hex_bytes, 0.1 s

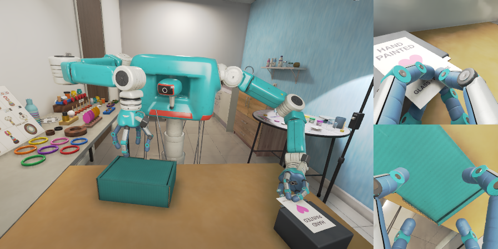R -159 256 494, 0 100 -3, -100 0 8, 79, tips 0 -46 123, 46 0 123, 0 46 123, -46 0 123. L 328 350 404, -56 13 -82, -54 -81 24, 0, tips 0 7 123, 11 0 122, 0 -5 123, -7 0 123. Base. Camera 425, 2 32 95, 100 -6 0

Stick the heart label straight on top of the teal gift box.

8008008008008008005ED8008008008008008008008008008008008008268397F3800800800FED80080080080C80080B800800800800800800800800800
